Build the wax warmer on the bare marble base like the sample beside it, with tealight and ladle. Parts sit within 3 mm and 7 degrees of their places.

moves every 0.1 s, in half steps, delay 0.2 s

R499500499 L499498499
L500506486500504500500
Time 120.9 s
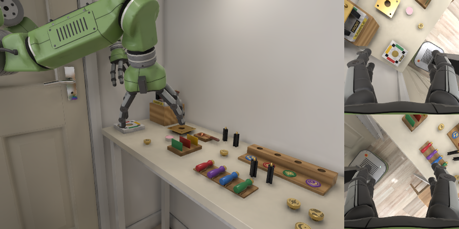C516 R493541387509593536600492495126t518426647i518574647m482574647r482426647e413502368 L454535509528594481468490406126t518574647i518426647m482426647r482574647e388502467

L503516469499508501500
R499498499 L502528446497514503500
L504536425496520504500
L501542411496524504500
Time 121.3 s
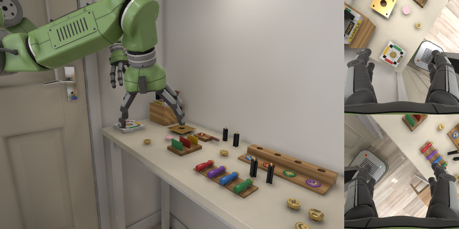C516 R493541387509593536600492495126t518426647i518574647m482574647r482426647e413502368 L455538503525594478463489408126t518574647i518426647m482426647r482574647e387504464

L496544407494526503500
L491544407493526504500
L486544411494526506500
L481542411494526506500
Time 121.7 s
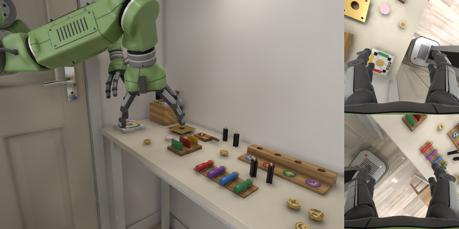C516 R493541387509593536600492495126t518426647i518574647m482574647r482426647e413502368 L454547486519594472449485415126t518574647i518426647m482426647r482574647e385507458

L476542410493526504500
L471540410493526504500
L467540411494526506500
L461538414494528506500
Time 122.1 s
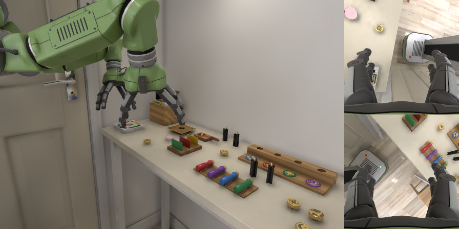C516 R493541387509593536600492495126t518426647i518574647m482574647r482426647e413502368 L450556467509593465435479427126t518574647i518426647m482426647r482574647e381510450

L455536417493528504500
L453534420493526504500
L445536421494528506500
L440534424494528506500
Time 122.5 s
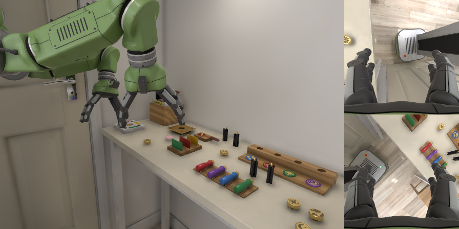C516 R493541387509593536600492495126t518426647i518574647m482574647r482426647e413502368 L442564449498592461423474442126t518574647i518426647m482426647r482574647e374512443

L437532427494528506500
L431530430494528506500
L427528434493528507500
L422526440493528507500
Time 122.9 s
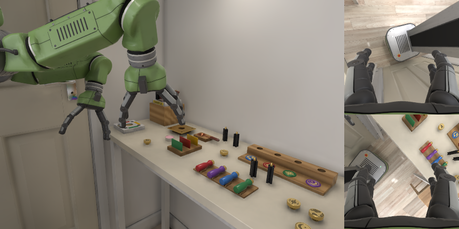C516 R493541387509593536600492495126t518426647i518574647m482574647r482426647e413502368 L429571433486590460414469460126t518574647i518426647m482426647r482574647e365514438

L419526446494528509500
L415524450494528509500
L412522456493530507500
L420518467494526506500
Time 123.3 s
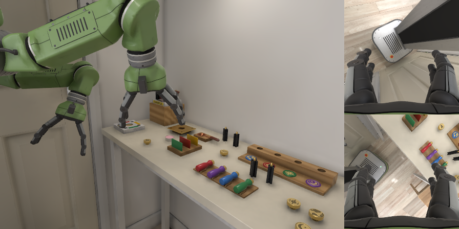C516 R493541387509593536600492495126t518426647i518574647m482574647r482426647e413502368 L412577420472588461409463480126t518574647i518426647m482426647r482574647e355514436

L436512477496518504500
L460506486497512503500
hold
hold
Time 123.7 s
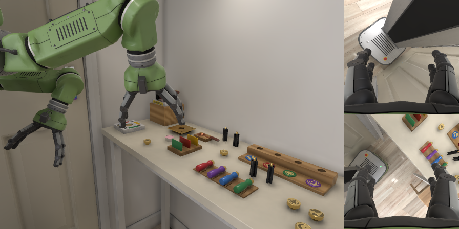C516 R493541387509593536600492495126t518426647i518574647m482574647r482426647e413502368 L397580414463585463409459497126t518574647i518426647m482426647r482574647e345513436

hold
L500500500
hold
Re503514500 Le501500499
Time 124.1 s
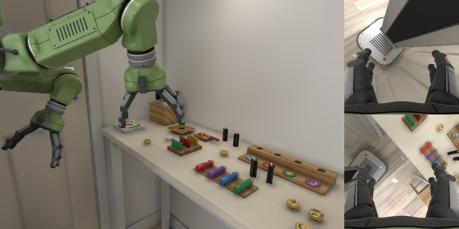C516 R493541387509593536600492495126t518426647i518574647m482574647r482426647e413502368 L396580413462585464409459498126t518574647i518426647m482426647r482574647e344513436

Re506520500
Re506520500 Le500502500
hold
hold
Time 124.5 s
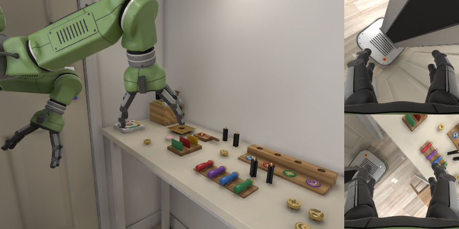C516 R493541387509593536600492495126t518426647i518574647m482574647r482426647e414505368 L396580413462585464409459498126t518574647i518426647m482426647r482574647e344513436

hold
hold
B501499503
B504497513
B509494529
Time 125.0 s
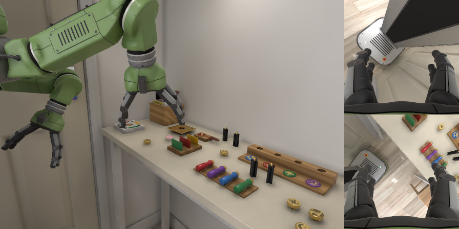C516 R493541387509593536600492495126t518426647i518574647m482574647r482426647e414505368 L396580413462585464409459498126t518574647i518426647m482426647r482574647e344513436

B515490545
B519487557
B522485566
L504500501 B524485571
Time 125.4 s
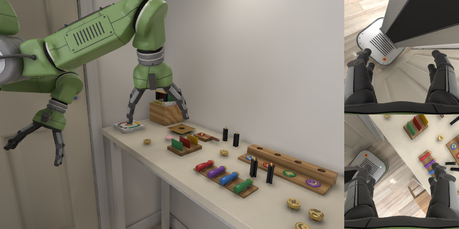C516 R497540398506593537600492505126t518426647i518574647m482574647r482426647e420505372 L398580415466585460409459489126t518574647i518426647m482426647r482574647e345513434

B524485572
B522485568
L496500501500500500500 B520487561
L496500499 B516489550
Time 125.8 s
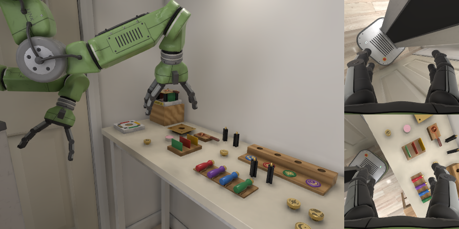C516 R505541426497593537596493525126t518426647i518574647m482574647r482426647e433505383 L405580422475585454414459471126t518574647i518426647m482426647r482574647e347513429

B511492536
B506496520
hold
hold
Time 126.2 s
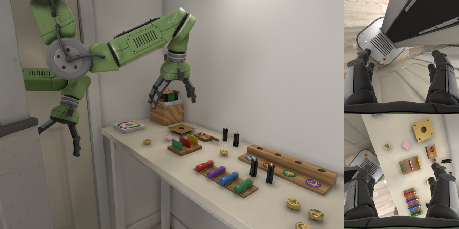C516 R506541444492593536592493538126t518426647i518574647m482574647r482426647e442505393 L407580426481585451419458459126t518574647i518426647m482426647r482574647e350513425

hold
hold
hold
hold
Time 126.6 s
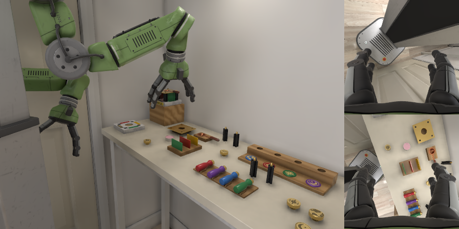C516 R505541444493593536592492538126t518426647i518574647m482574647r482426647e442505393 L406580426481585451419459459126t518574647i518426647m482426647r482574647e350513425

hold
hold
hold
R499514513501502501500t500503500i500498500m500498500r500502500
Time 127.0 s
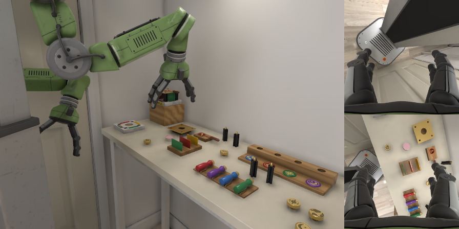C516 R506541444493593536592492538126t518426647i518574647m482574647r482426647e442505393 L407580426481585451419458459126t518574647i518426647m482426647r482574647e350513425

R502534530503502503500t500508500i500492500m500492500r500508500
R502554549506504506500t500512500i500488500m500488500r500512500
R502568561507506507500t500510500i500489500m500489500r500511500
R501576568509506506500t500507500i500489500m500489500r500511500
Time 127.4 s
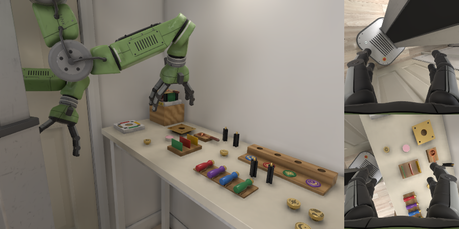C516 R506546448492592538593493537119t518432647i518568647m482568647r482432647e443507393 L406580426481585451419459459126t518574647i518426647m482426647r482574647e350513425

R496576569510506507500t500505500i500489500m500489500r500511500
R494576569510508507500t500505500i500489500m500489500r500511500
R492576568510508507500t500506500i500489500m500489500r500511500
R491576567509506506500t500507500i500489500m500489500r500511500
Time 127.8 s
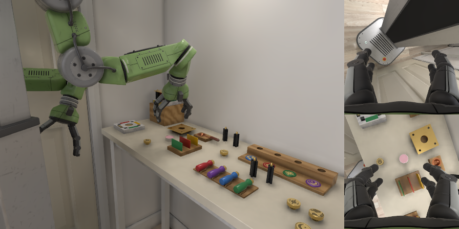C516 R506562463488589543594497533095t518443647i518553647m482553647r482447647e448510393 L407580426481585451419458459126t518574647i518426647m482426647r482574647e350513425

R489572562509506506500t500508500i500491500m500491500r500509500
R491560547507506504500t500509500i500496500m500496500r500504500
R492542528507504501500t500509500i500497500m500497500r500503500
R494522511t500498500
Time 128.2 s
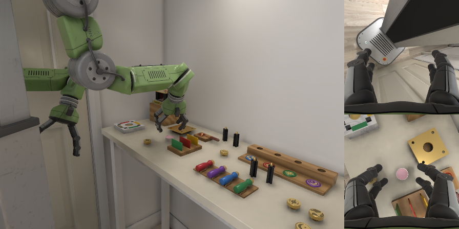C516 R504577477485586548596500528074t518452647i518541647m482541647r482459647e454512397 L407580426481585451419459459126t518574647i518426647m482426647r482574647e350513425

Rt500504499i500486498m500486498r500514498
Rt500502500i500499500m500499500r500501500
Rt500504500i500502500m500502500r500498500
Rt500503500
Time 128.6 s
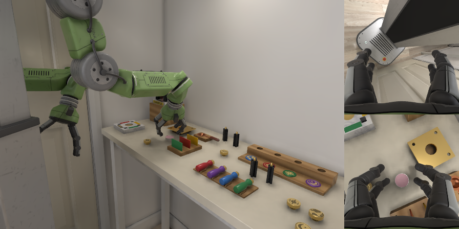C516 R503582479486585551596500527061t518457647i518534646m482534646r482466646e455513397 L407580426481585451419458459126t518574647i518426647m482426647r482574647e350513425

hold
R500506500t500505500i500493500m500493500r500507500
R500518500t500509500i500488500m500488500r500512500
R500522500t500512500i500488500m500488500r500512500
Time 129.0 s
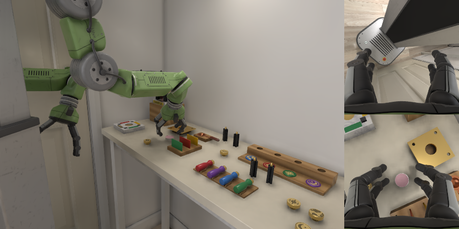C516 R503582479486585551596500527059t518462647i518537647m482537647r482463647e455513397 L407580426481585451419458459126t518574647i518426647m482426647r482574647e350513425

R500516500t500512500i500495500m500495500r500505500
R499508499t500505500i500495500m500495500r500506500
R497504497i500497499m500497499r500503499
R499502499t500504499i500491498m500491498r500509498
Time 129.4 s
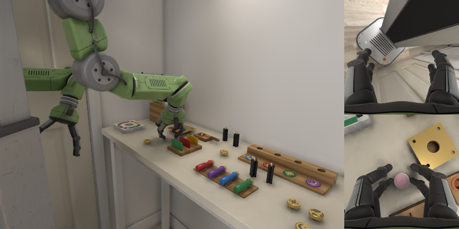C516 R503586479486585551596500527036t518474647i518527647m482527647r482473647e456513398 L407580426481585451419458459126t518574647i518426647m482426647r482574647e350513425

R499502499t500510497i500486496m500485496r500515496
Rt500514496i500481494m500478493r500521493
Rt500508497i500488496m500481494r500519494
Rt500493502i500511503m500498500r500501500
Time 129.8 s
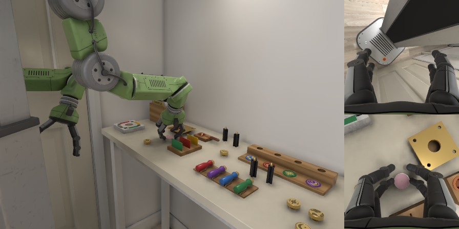C516 R503586479486585551596500527012t518484644i518512643m482524646r482476646e456513398 L407580426481585451419458459126t518574647i518426647m482426647r482574647e350513425

Ri500515505
Rt500492503
R499498499r500503500
R499490499m500496500
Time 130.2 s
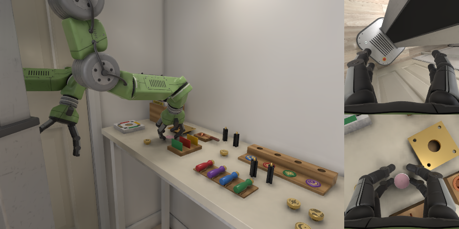C516 R503586479486585551596500527025t518478646i518520646m482525647r482475647e456513398 L407580426481585451419458459126t518574647i518426647m482426647r482574647e350513425

R500480500r500504500
R500468500m500495499
R499466499r500505499
R500472500m500494499r500506499
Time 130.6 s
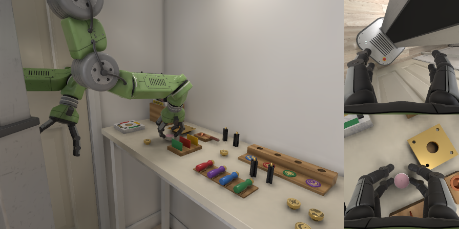C516 R503583479486585551596500527029t518477647i518522646m482525647r482475647e456513398 L407580426481585451419458459126t518574647i518426647m482426647r482574647e350513425

R499484501m500494499
R499492501
Rr500507498
Rm500493498
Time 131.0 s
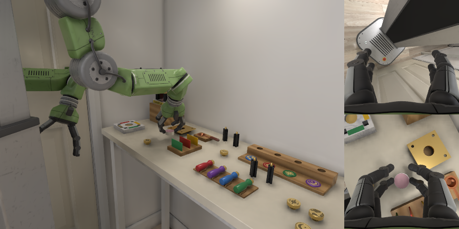C516 R503579479486585551596500527030t518477647i518522646m482525647r482475648e455513397 L407580426481585451419458459126t518574647i518426647m482426647r482574647e350513425

Rr500508498
Rm500492498
R490490507r500508498
R479478519m500492497r500508497
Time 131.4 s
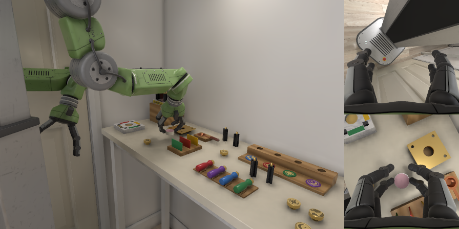C516 R503579480486585551596500527030t518477647i518522646m482525647r482475647e455513397 L407580426481585451419458459126t518574647i518426647m482426647r482574647e350513425

R457480539501500501500r500509497
R436492557504500501500m500491497
R421500566504500501500
R419500566504500501500
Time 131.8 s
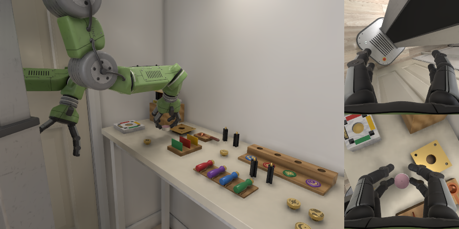C516 R497575485486585551596500527030t518477647i518522646m482525647r482476647e455512397 L407580426481585451419458459126t518574647i518426647m482426647r482574647e350513425

R416498566506500503500m500490498r500509498
R413498563506500503500m500490497r500510497
R411498559507500501500m500489497
R410500557
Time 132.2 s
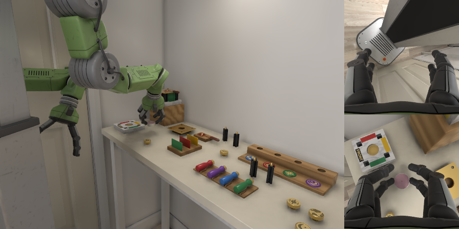C516 R477576501485583554596500527030t518477647i518522646m482525647r482476647e457513397 L407580426481585451419458459126t518574647i518426647m482426647r482574647e350513425

R410500555504498501500
R411500550506498503500m500488497r500511497
R431508536
R458520520
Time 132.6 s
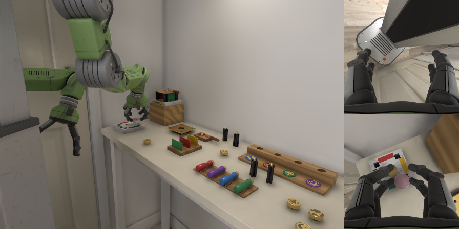C516 R461576512485581556596499527030t518477647i518522646m482525647r482476647e458513401 L407580426481585451419458459126t518574647i518426647m482426647r482574647e350513425

R483518506501500501500
R496506501m500487497
Rr500512497
hold
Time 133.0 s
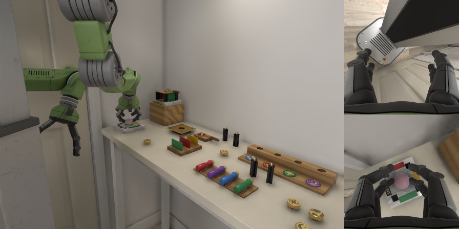C516 R453579516484580557596500527030t518477647i518522646m482525647r482476647e458513405 L406580426481585451419458459126t518574647i518426647m482426647r482574647e350513425

Rm500487496
Rm500486496
Rr500513497
R500498497
hold
Rm500486496r500514496
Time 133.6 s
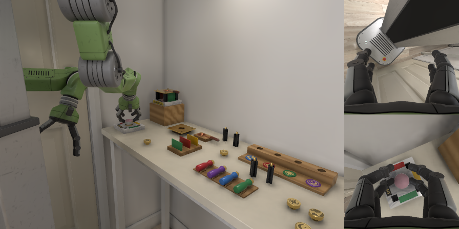C516 R453579516484580557596500527030t518477647i518522646m482524647r482475647e458513405 L406580426481585451419458459126t518574647i518426647m482426647r482574647e350513425

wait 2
R499504499m500485496r500515496
R499508499
R500510497
R500508497m500485495
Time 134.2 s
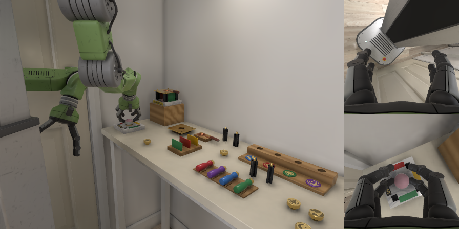C516 R453579516484580557596500527030t518477647i518522646m482524647r482475647e458513405 L407580426481585451419458459126t518574647i518426647m482426647r482574647e350513425

R501504496r500516495
R500500494
R500500497496498499500m500484495
R499502501491498497500
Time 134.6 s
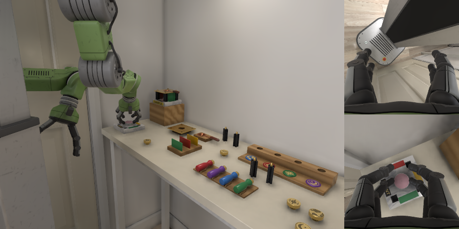C516 R453581515484580557596500528030t518477647i518522646m482524647r482476647e458513405 L407580426481585451419458459126t518574647i518426647m482426647r482574647e350513425

R497504503489500494500r500517495
R497504503490500496500
R499504501493500499500
Rr500517495
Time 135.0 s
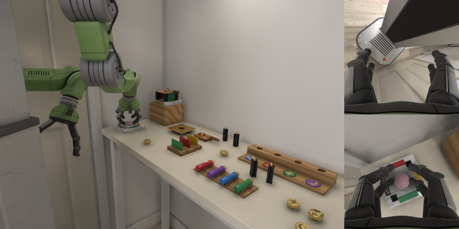C516 R453581516485583553596499528030t518477647i518522646m482524647r482476647e458513407 L407580426481585451419458459126t518574647i518426647m482426647r482574647e350513425

hold
hold
Rt500495500i500506500m500489495r500511495
R500502500t500489500i500512501m500496497r500505497
Rt500488500i500512500m500500497r500501497
